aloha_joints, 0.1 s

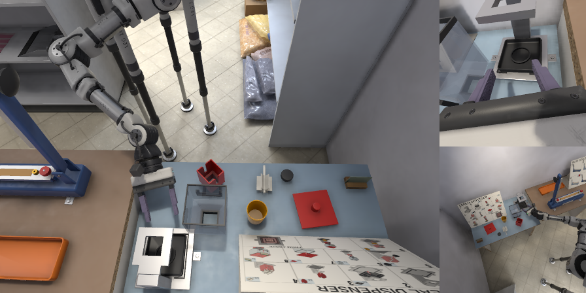R joints 97 78 -104 107 19 -39 -112, 765 -385 826, 81 -34 -48, -40 -92 -1, 67. Torso joints 605. Base. Camera 1046 -357 1525, -43 28 -86, 61 79 -5
[1.688, 1.367, -1.814, 1.860, 0.338, -0.673, -1.948, 0.61, 0.605, 0.000, 0.000, 0.000]

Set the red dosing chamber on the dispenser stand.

[1.776, 1.467, -1.831, 2.028, 0.441, -0.647, -2.001, 0.61, 0.605, 0.000, 0.000, 0.000]
